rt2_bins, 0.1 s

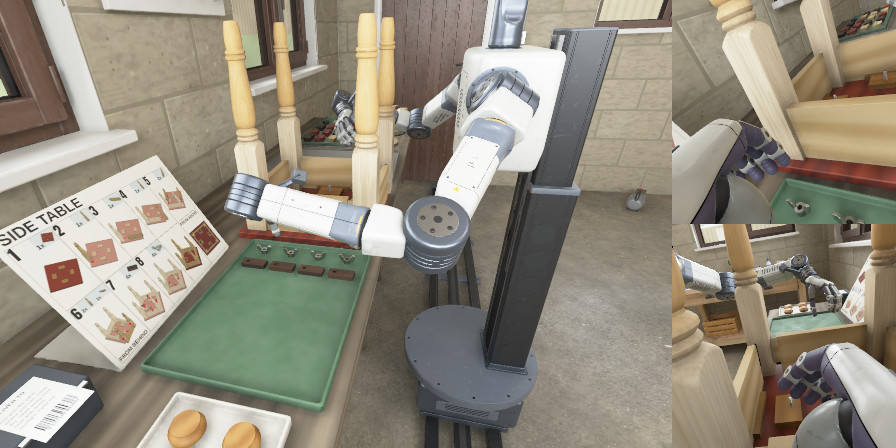R 426 -184 961, -66 42 -63, 34 91 24, 59, tips 15 10 124, 21 84 126, 4 84 125, -13 85 122, -27 87 109. L 555 319 894, -4 -43 -90, -62 71 -32, 60, tips 15 -9 124, 21 -84 125, 4 -84 125, -13 -85 121, -28 -87 109. Base. Camera 218 1009 1284, 22 -85 -47, -97 -23 -3

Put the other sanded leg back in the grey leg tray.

0 123 117 120 126 116 128 97 128 128 128 128 128 128 128 128 128 128 128 128 128 128 128 111 128 122 130 118 120 97 128 128 128 128 128 128 128 128 128 128 128 128 128 128 128 128 128 128
